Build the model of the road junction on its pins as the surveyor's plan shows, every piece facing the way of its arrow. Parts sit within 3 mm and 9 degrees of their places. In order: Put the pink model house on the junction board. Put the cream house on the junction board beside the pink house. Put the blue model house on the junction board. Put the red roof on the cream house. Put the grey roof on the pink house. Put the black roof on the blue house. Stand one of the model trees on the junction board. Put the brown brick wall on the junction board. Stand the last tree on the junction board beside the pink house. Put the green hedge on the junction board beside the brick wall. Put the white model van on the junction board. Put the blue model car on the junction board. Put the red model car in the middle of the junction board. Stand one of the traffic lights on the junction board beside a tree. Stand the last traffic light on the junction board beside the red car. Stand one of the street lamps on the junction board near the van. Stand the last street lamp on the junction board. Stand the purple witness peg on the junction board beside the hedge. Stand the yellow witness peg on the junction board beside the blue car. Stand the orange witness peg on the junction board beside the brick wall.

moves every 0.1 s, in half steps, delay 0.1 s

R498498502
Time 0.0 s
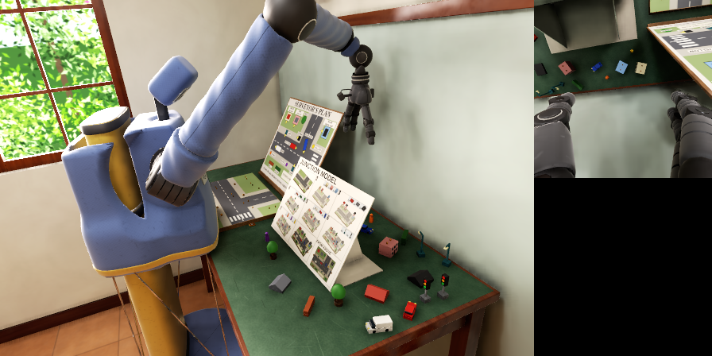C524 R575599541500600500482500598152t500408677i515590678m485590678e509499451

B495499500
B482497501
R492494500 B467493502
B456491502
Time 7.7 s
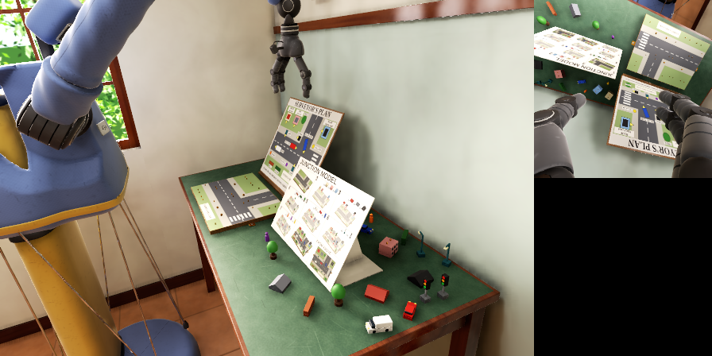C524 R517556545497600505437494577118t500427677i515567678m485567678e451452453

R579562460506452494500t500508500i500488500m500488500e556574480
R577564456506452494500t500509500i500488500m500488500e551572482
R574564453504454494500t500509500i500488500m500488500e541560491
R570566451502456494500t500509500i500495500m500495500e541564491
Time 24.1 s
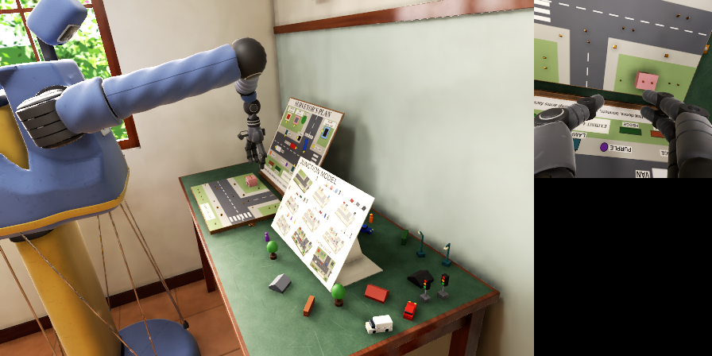C524 R477643610499600503453497588062t500457676i515542678m485542678e480522506

R585456412502476504500e513470411
R585460412502476504500e506466418
R587460412502476504500
R587462412502474504500
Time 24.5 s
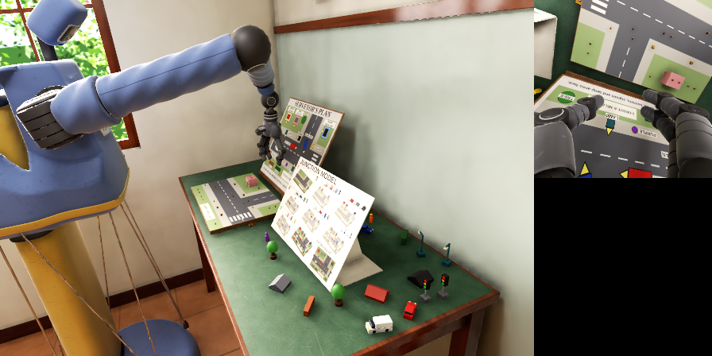C524 R495634591495600505438494578062t500457676i515542678m485542678e483514486

R589462412500474502500
R589466414500472502500e495472454
R593468415502470502500e495474464
R596474419502468502500e496482478
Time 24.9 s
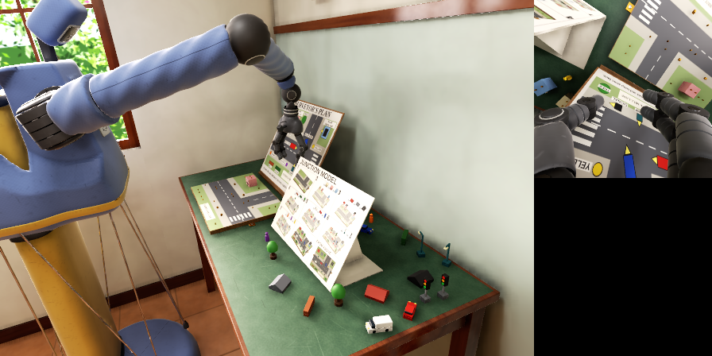C524 R514627572492600505424491565062t500457676i515542678m485542678e482508471

R600482423502464502500e498490498
R602496429502456502500e499496514
R599512435502450498500
R586530448504452494500
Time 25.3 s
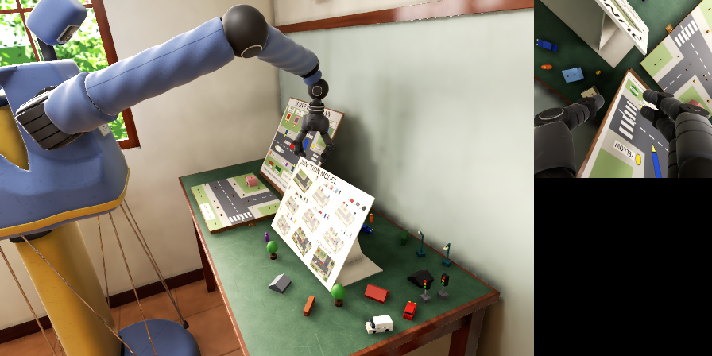C524 R535624555488599504410487541062t500457676i515542678m485542678e481504468

R573544461505456492500e513546517
R566566479505460492500e517570519
R564588497507464490500e522596528
R555598518507470488500e519596540
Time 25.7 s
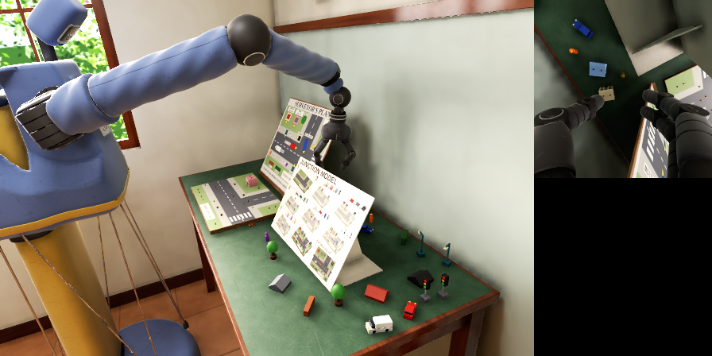C524 R552633546489599504401489509062t500457676i515542678m485542678e483512471

R540598535505480486500
R518586549503488486500
R496572552503496488500
R483554547503502490500
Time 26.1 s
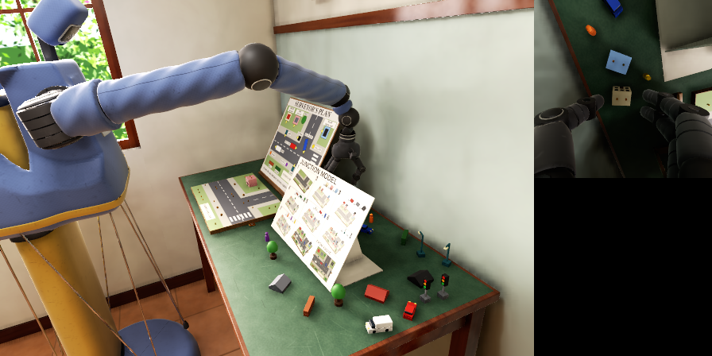C524 R562653552495600507400495493062t500457676i515542678m485542678e486528479

R481534535501504492500
R484518521
R491506511
hold
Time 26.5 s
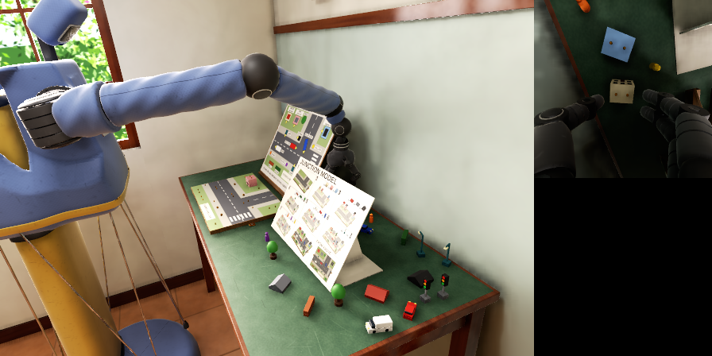C524 R560662559499600507400500494062t500457676i515542678m485542678e486533481

hold
hold
R500508500500502500500
R502522500
R500540500
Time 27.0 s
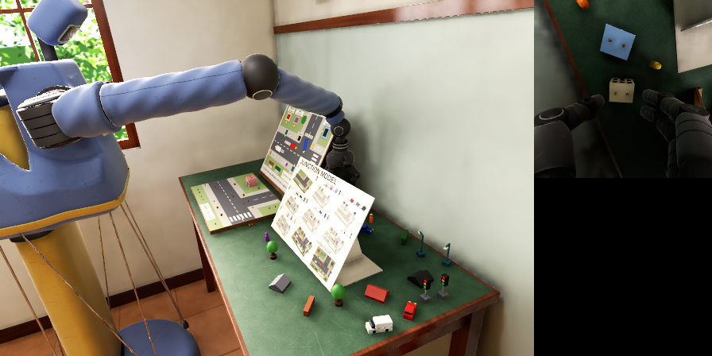C524 R560663559500600507400500495062t500457676i515542678m485542678e487535482

R498550500
R496544500
R496530502
R496514502
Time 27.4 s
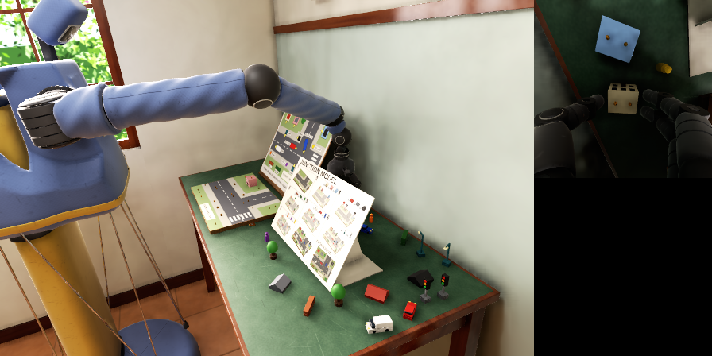C524 R561672559499600507400499495062t500457676i515542678m485542678e487541484

hold
hold
Rt500504500i500496500m500496500
Rt500511500i500489500m500489500
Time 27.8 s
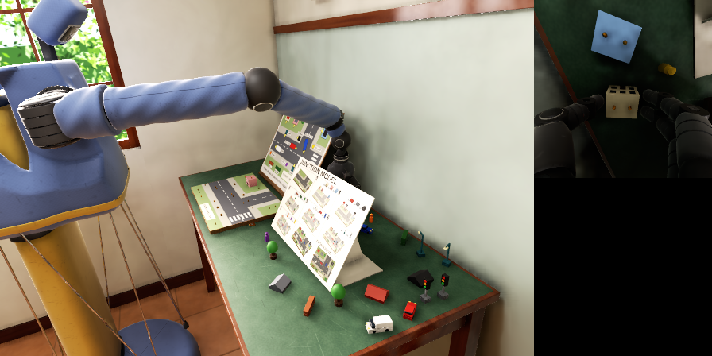C524 R560674559499600507400500495062t500457676i515542678m485541678e487542484

Rt500503500i500498500m500498500
Rt500502500i500498500m500498500
Rt500501500i500499500m500499500
Rt500506499i500495499m500495499
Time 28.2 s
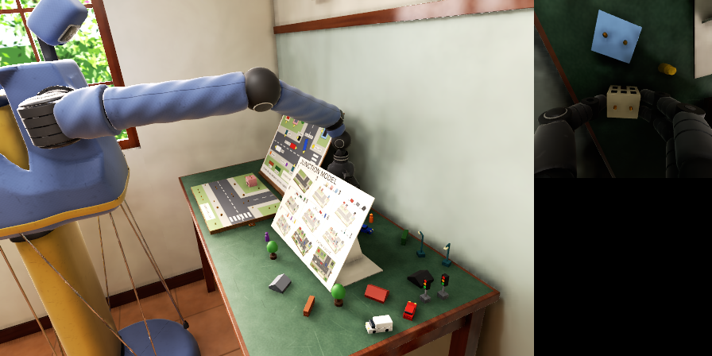C524 R560674559499600507400500495049t500464677i515535678m485535678e487542484

Rt500503500i500497500m500497500
Ri500499500m500499500
Rt500505499i500496499m500496499
Rt500509498i500493499m500493499
Rt500509498
Rt500510498i500492499m500492499
hold
Ri500492498m500492498
hold
R498494502
R498482500
R500466496
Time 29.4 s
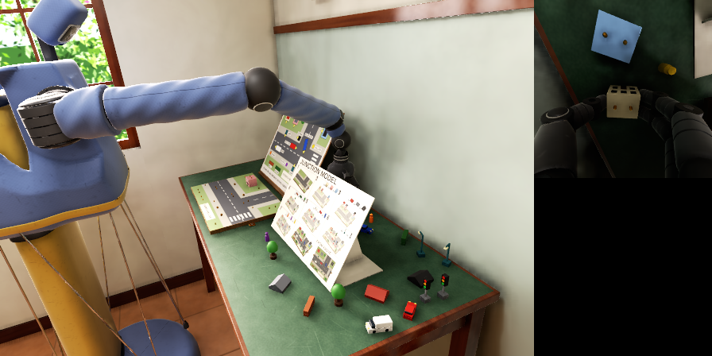C524 R560674559499600507400500495045t500466677i515533678m485533678e487542484

R507442480502500502500
R513424465502498504500
R512414451500502506500
R504412450497506508500e497454488
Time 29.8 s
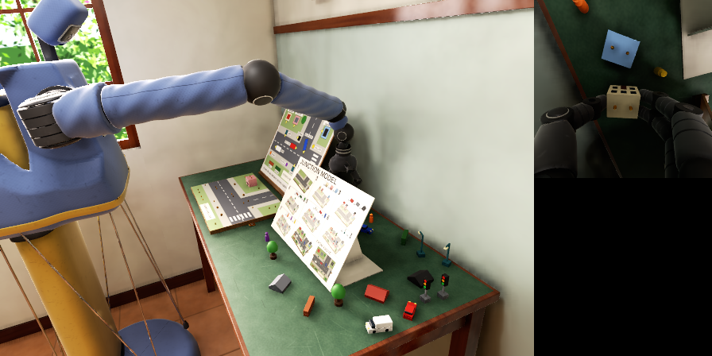C524 R562664555498600508400499494045t500466677i515533678m485533678e487535479

R483404457493516510500e493444483
R462396469491524507500e492438479
R443392484489534507500
R432390495489540509500
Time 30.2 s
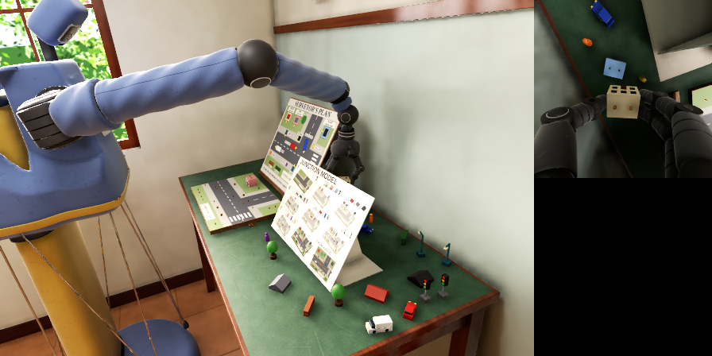C524 R560645546494600506400494505045t500465677i515533678m485533678e486522471

R423402514489544509500
R420418530491544509500e489454509
R414442546491542507500e489458519
R410458557494540506500e493474520
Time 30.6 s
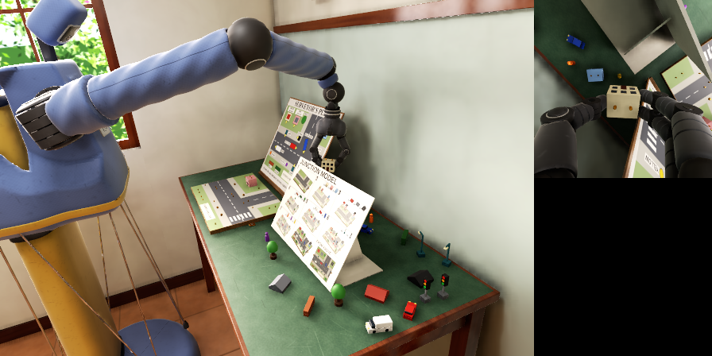C524 R545625548491600502407491535045t500465677i515533678m485533678e483510466

R403482569496534504500e492478525
R402498581498528502500e494484532
R403514589500524500500e501506540
R407522595500522498500e505524544
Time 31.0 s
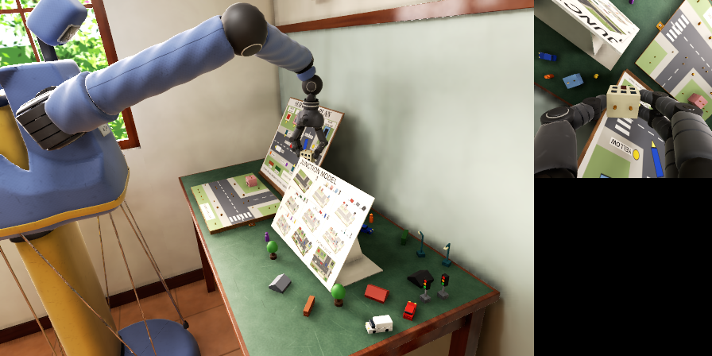C524 R526620561490600501419491557045t500465677i515533678m485533678e481503469

R413526596502520496500e506532551
R415530598502518496500e506534557
R417530598502518496500e503534564
R417532598500516496500e501538572
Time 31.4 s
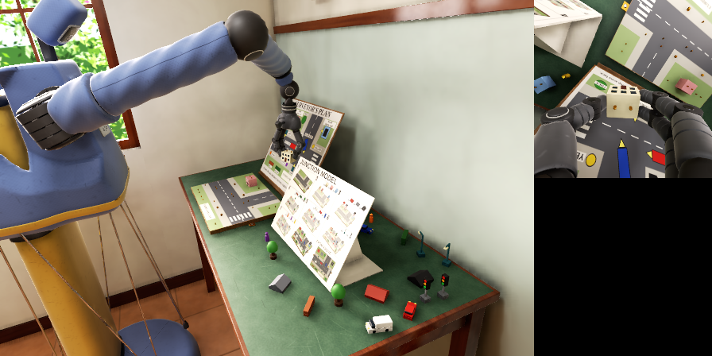C524 R508626581493600503428493569045t500465677i515533678m485533678e482507480

R417534598500516496500e496538578
R417532598502518496500e492534584
R417534596500518494500
R419534596500516494500
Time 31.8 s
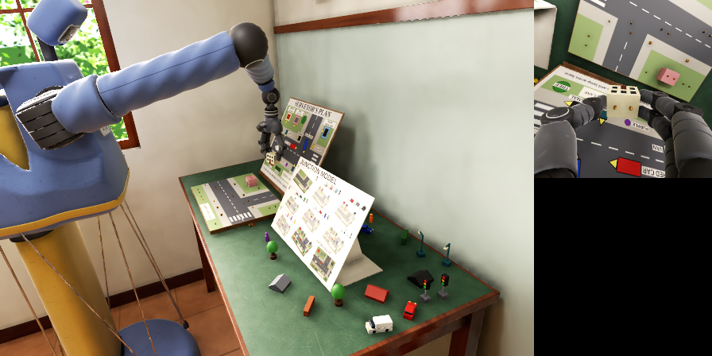C524 R492634602497600504437495578045t500465677i515533678m485533678e480514496

R417538596500516494500
R419538596500518494500e473540598
R419542594500518496500e466540602
R419544592500516496500
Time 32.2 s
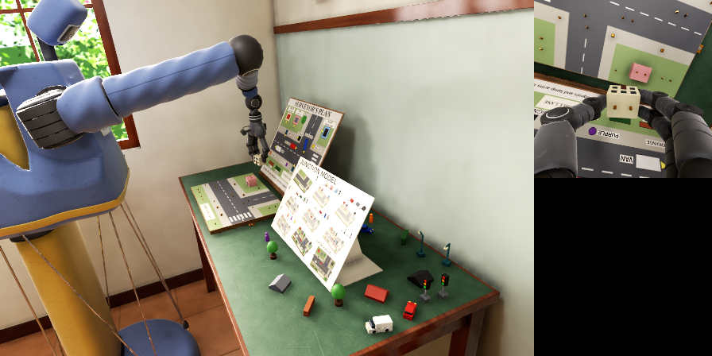C524 R475642622501600503447498585045t500465677i515533678m485533678e476521517

R423550589500516494500
R428556581500516494500
R441562562502514496500
R455560543502510496500e472548552
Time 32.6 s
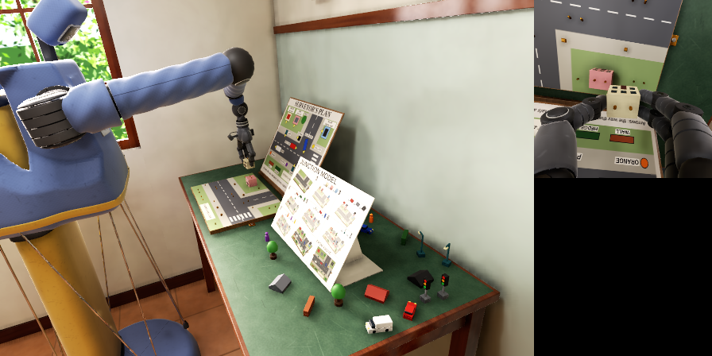C524 R460653641504600502458500591045t500465677i515533678m485533678e467531538

R474548522502506498500e482534533
R483532511502504498500e491528517
R496516502e500516502
Re500508500
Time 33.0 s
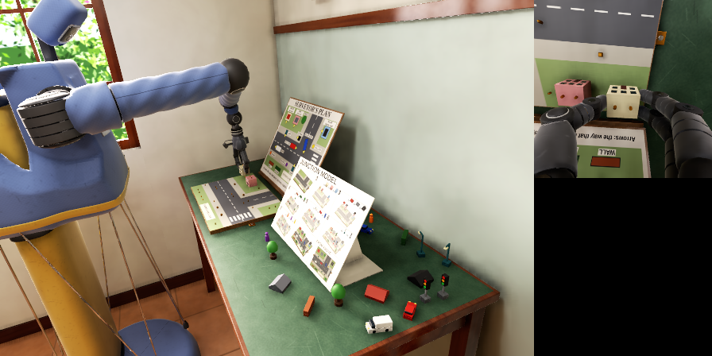C524 R453664647506600503464500593045t500465677i515533678m485533678e463539546

R498498498
hold
hold
hold
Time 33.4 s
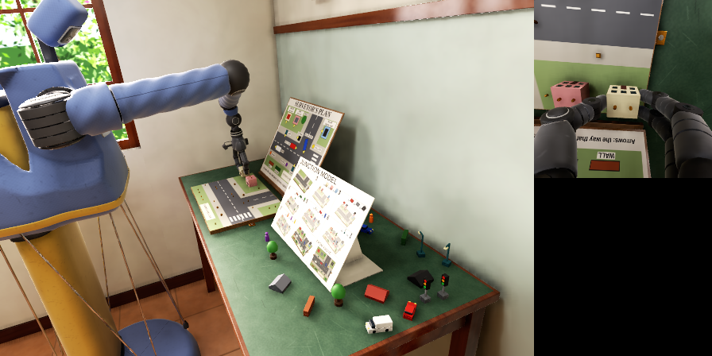C524 R453665647506600503464499593045t500465677i515533678m485533678e463539546

hold
R500498498
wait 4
R498500500
hold
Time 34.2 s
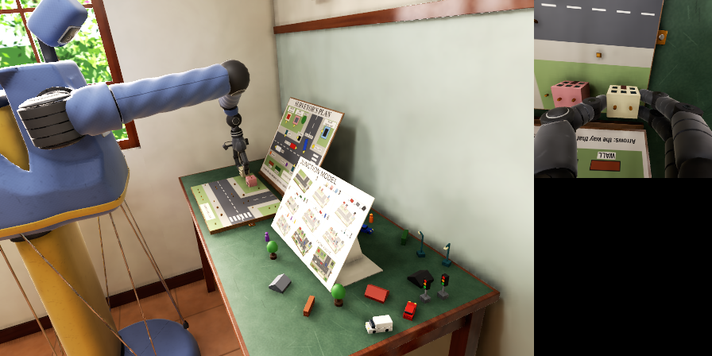C524 R453665647506600503464499593045t500465677i515533678m485533678e463539545

hold
hold
R502504498
R504510498498502498500
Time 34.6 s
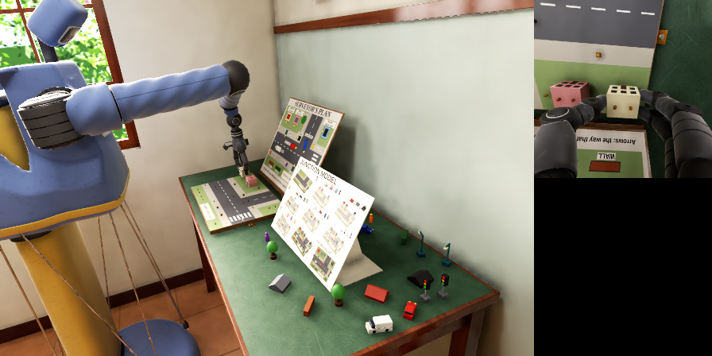C524 R453665647506600503464499593045t500465677i515533678m485533678e463540545

R504510498
R500504500
R498504498
R496506498
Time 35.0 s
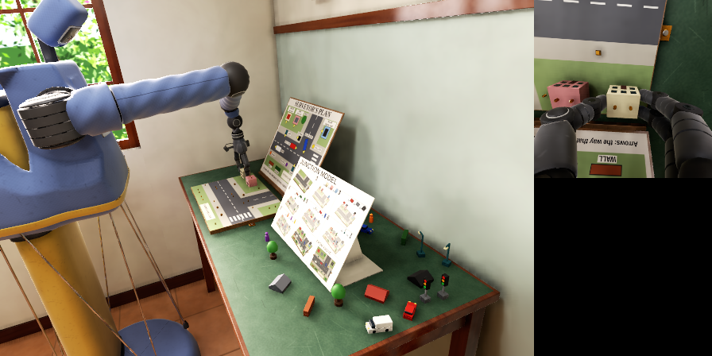C524 R454667647507600502465500593045t500465677i515533678m485533678e462541546

R498508498
R498508500
R498510500
R498508498
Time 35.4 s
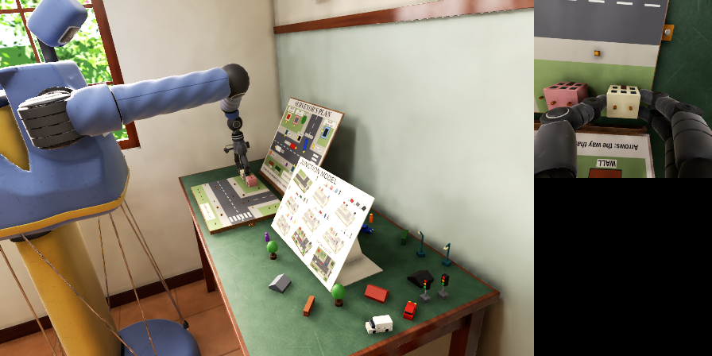C524 R454669647507600502464500593045t500466677i515533678m485533678e462542546

R498504498
hold
hold
R498498500
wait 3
